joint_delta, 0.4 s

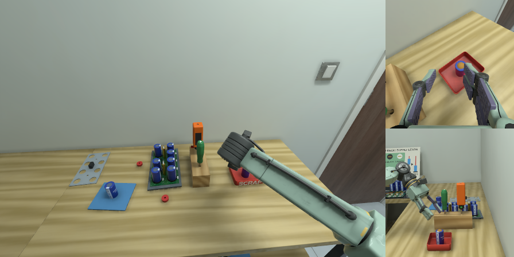R joints 102 93 -76 131 58 -84 -101, 638 -325 132, 53 -48 -70, -74 -67 -10, 55. Torso joints 601. Base. Camera 242 -24 553, 82 -23 -52, -27 -96 0

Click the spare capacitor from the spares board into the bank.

R402512552552616367765500 B500500500
